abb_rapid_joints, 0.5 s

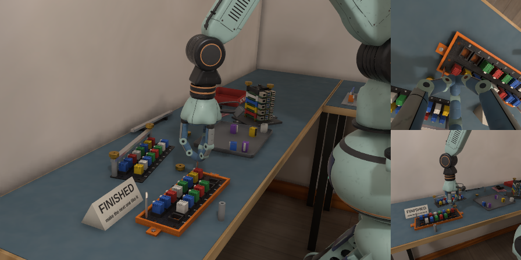R joints -37 29 113 -10 31 -46, 345 277 73, 1 0 -100, -1 100 0, 0, tips 0 -7 146, 4 2 146, -6 2 145. Torso joints 274. Base. Camera -42 1104 465, 41 -85 -34, -89 -45 5
MoveAbsJ [-37.2,29.1,113.2,-9.7,31.1,-45.6], vmax, fine, tool0;
g_MoveTo 0.0;
Set_thumb [0.0,-7.2,146.4];
Set_index [4.2,2.3,145.6];
Set_middle [-6.1,2.0,145.4];
Set_torso [274.5];
Set_base [0.0,0.0,0.0];

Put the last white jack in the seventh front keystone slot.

MoveAbsJ [-27.0,15.1,123.8,-8.2,33.9,-56.0], vmax, fine, tool0;
g_MoveTo 27.3;
Set_thumb [0.0,-20.9,146.5];
Set_index [19.2,11.1,146.8];
Set_middle [-18.4,10.7,146.7];
Set_base [0.0,-0.1,0.0];
